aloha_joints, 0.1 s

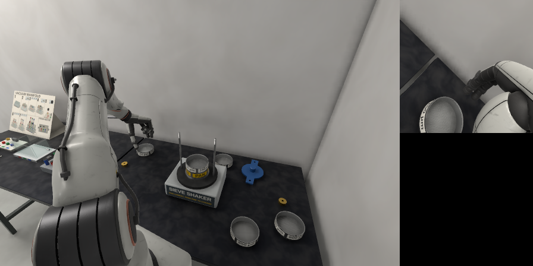R joints -48 56 67 -60 51 53, 650 487 97, 1 -22 -97, 99 15 -3, 114, tips 21 -2 177, 34 134 178, 9 134 178, -14 57 94, -30 55 84. Torso joints 583. Base. Camera -13 -227 671, 77 39 -50, 45 -89 0
[-0.830, 0.984, 1.175, -1.049, 0.886, 0.918, 0.84, 0.021, -0.002, 0.177, 0.034, 0.134, 0.178, 0.009, 0.134, 0.178, -0.014, 0.057, 0.094, -0.030, 0.055, 0.084, 0.583, 0.000, 0.000, 0.000]

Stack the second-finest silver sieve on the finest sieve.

[-0.833, 1.023, 1.150, -1.068, 0.863, 0.959, 0.84, 0.021, -0.002, 0.177, 0.034, 0.134, 0.178, 0.009, 0.135, 0.178, -0.014, 0.057, 0.094, -0.030, 0.055, 0.084, 0.583, 0.000, 0.000, 0.000]
